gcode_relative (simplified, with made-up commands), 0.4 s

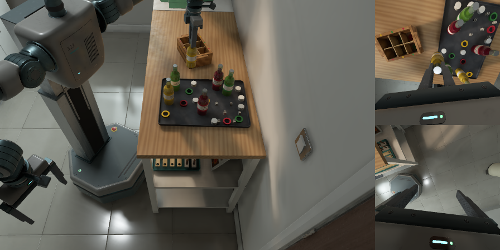R 415 -551 1151, 0 0 -100, 0 -100 0, 128. L 451 405 1122, 0 0 -100, 68 -73 0, 24. Base. Camera 903 -629 1941, -24 54 -80, 89 45 4

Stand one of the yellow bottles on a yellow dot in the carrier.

T2 G91 G1 X-33.1 Y86.0 Z16.1 A0.0 B0.0 C0.0 S14.3
